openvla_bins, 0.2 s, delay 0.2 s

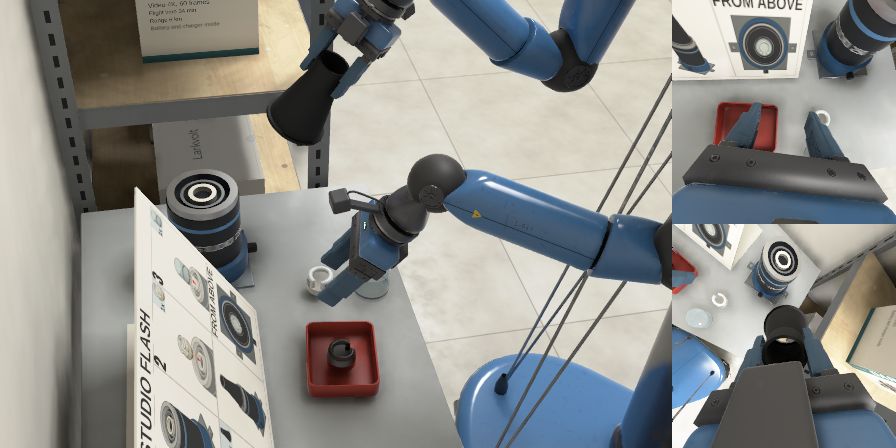R -16 -219 1339, -57 67 48, -73 -68 8, 52. L -6 76 1280, -60 57 56, 6 -67 74, 62. Camera 1029, 3 -74 -67

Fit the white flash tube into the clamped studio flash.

128 128 128 128 128 128 117 123 119 150 127 138 138 169
